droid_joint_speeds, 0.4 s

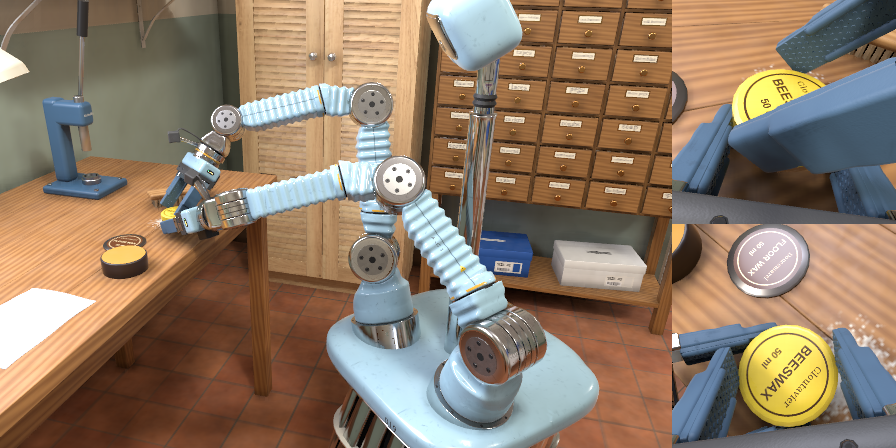R joints 39 -13 13 107 12 44 135, 463 -412 55, 64 7 -77, 12 -99 0, 69. L joints 96 -64 122 79 107 45 93, 455 -400 22, 27 -87 -41, -96 -29 0, 67. Torso joints 255. Camera 745 769 522, -47 -79 -40, -86 50 2

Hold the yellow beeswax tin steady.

[0.01, -0.01, 0.04, -0.14, -0.04, 0.15, 0.09, 0.37, 0.00, 0.00, 0.00, 0.00, 0.00, 0.00, 0.00, 0.39, 0.000]
